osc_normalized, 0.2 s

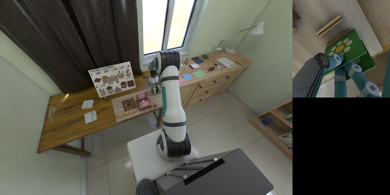R 646 -180 861, 0 -7 -100, 1 -100 7, 1, tips 0 -8 148, 110 -35 132, 6 6 150, -6 6 150, -113 -36 129. Base. Head -22 53. Camera 12 158 1621, 55 -22 -80, -37 -93 0

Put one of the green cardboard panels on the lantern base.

[-0.007, 0.009, 0.183, 0.003, -0.008, 0.000, 1.00, 0.000, 0.027, -0.019, -0.041, 0.015, 0.038, -0.017, -0.018, -0.018, 0.012, -0.022, -0.019, 0.028, 0.012, 0.031, 0.000, 0.000, 0.000, 0.000, 0.000]
